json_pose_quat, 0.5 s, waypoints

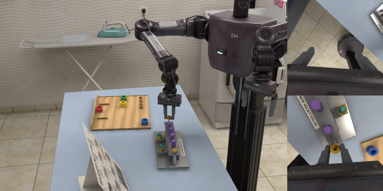R 388 -141 971, 0 0 -100, 52 -85 0, 27. L 400 346 1197, 0 0 -100, 0 -100 0, 110. Base. Camera 1603 1032 1861, -60 -68 -42, -74 67 -2
{"right": {"position": [0.388, -0.141, 0.971], "rotation": [0.000, 0.963, 0.271, -0.001], "gripper": 0.027}, "left": {"position": [0.400, 0.346, 1.197], "rotation": [0.001, 1.000, 0.000, -0.001], "gripper": 0.110}, "base": [0.000, 0.000, 0.000]}

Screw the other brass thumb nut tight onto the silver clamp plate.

{"right": {"position": [0.388, -0.140, 0.971], "rotation": [0.001, 0.722, 0.691, -0.002], "gripper": 0.016}, "left": {"position": [0.401, 0.345, 1.197], "rotation": [0.000, 1.000, 0.000, -0.001]}}
